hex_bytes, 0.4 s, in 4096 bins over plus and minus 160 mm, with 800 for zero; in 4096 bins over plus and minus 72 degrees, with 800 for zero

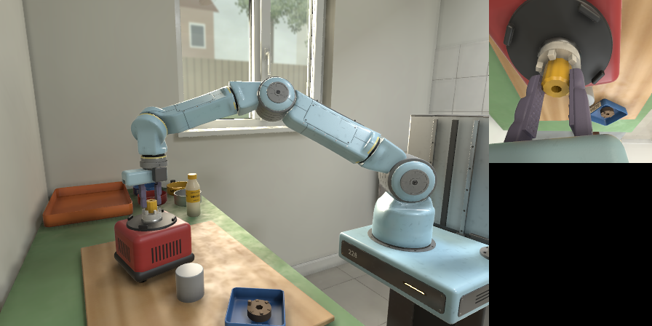R -236 238 758, -1 100 0, 77 1 64, 27. Base. Camera 1277, 0 18 98, 100 1 0

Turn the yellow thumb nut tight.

7D67F38097FA800955FFF800800800
